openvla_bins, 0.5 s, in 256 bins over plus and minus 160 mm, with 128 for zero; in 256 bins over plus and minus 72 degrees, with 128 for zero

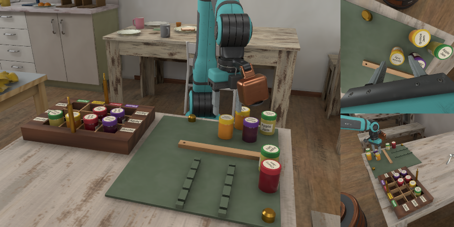R 165 -13 905, 1 91 42, 97 -12 23, 60. Camera 467, -1 -91 -42

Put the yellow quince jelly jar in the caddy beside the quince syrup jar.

128 150 138 128 128 128 138
